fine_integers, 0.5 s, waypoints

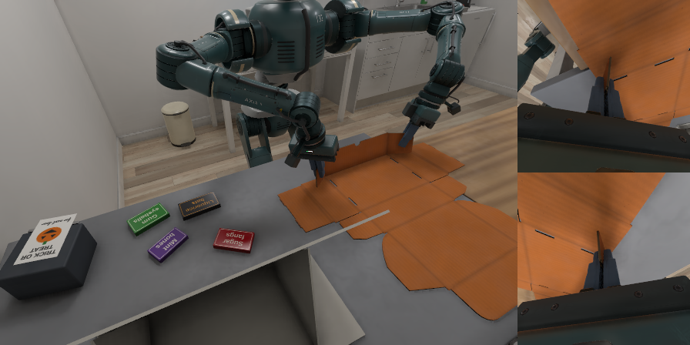R 469 -146 46, -2 31 -95, -78 -60 -17, 2. L 469 162 47, -4 -32 -95, 79 -59 17, 3. Base. Camera 903 -503 489, -72 30 -63, 42 91 -5
46936,-14613,4604,-25826,12338,2250,249,46870,16202,4726,25651,12560,-2566,252,0,0,0

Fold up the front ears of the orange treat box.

48424,-12500,5045,-30223,4558,242,49,48367,14045,5002,30167,4803,-812,17,5,17,4
